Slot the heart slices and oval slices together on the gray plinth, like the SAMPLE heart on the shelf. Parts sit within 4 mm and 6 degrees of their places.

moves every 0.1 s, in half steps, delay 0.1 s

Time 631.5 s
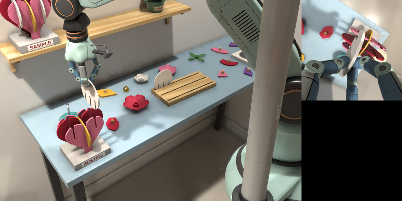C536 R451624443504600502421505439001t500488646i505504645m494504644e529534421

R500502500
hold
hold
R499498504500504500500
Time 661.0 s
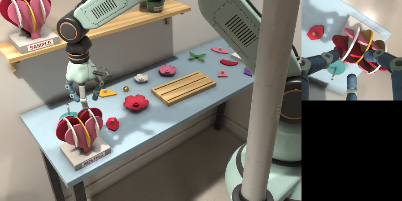C536 R449638442500600500421500439048t500468647i527516647m473516647e524538423

R521442447
R530468424
R529482421
R525490430
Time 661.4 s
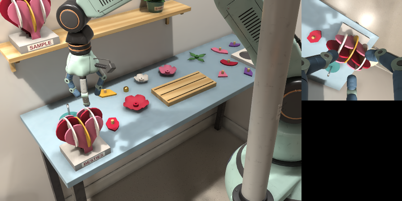C536 R454627429499600500421500439050t500467647i529517647m471517647e532530417

R519496450
R512496467
R506498484
R501500496
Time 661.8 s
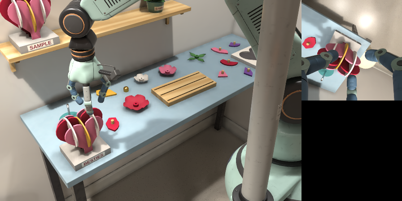C536 R458626419500600500421500439050t500467647i529517647m471517647e536526413

hold
hold
hold
hold
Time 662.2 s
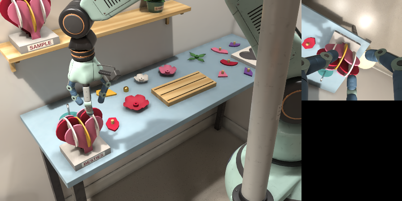C536 R458626419500600500421500439050t500467647i529517647m471517647e536526412

hold
hold
hold
hold
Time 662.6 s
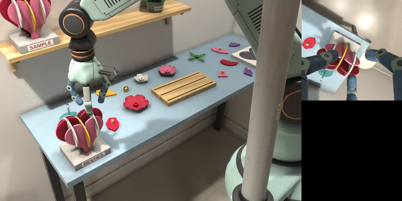C536 R458626419500600500421500439050t500467647i529517647m471517647e536526412

hold
hold
hold
hold
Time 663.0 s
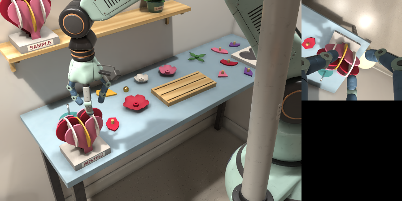C536 R458626419500600500421500439050t500467647i529517647m471517647e536526412

done
